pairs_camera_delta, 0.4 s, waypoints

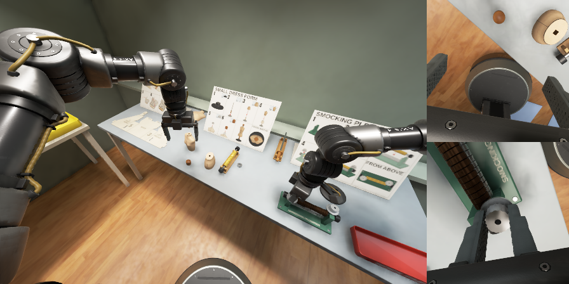R 319 216 565, 0 72 69, -69 50 -53, 24. L -132 -19 611, 0 72 69, 100 1 -1, 110. Base. Camera 1399, 0 -72 -69

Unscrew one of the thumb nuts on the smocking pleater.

R: position x=+0 y=-1 z=+0 rotation rx=+0.0 ry=-37.9 rz=-36.7 grip=-24 | L: position x=+0 y=+0 z=+0 | base forward=+0 left=+0 turn_left=+0.0
